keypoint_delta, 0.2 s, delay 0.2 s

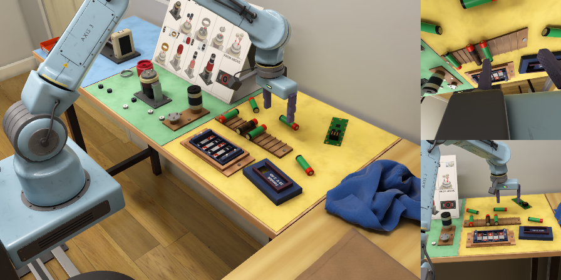R 107 608 948, 0 100 0, 57 0 -82, 72. Camera 1549, -4 60 80, 100 6 0

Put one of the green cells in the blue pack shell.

R539541571501501501497500499
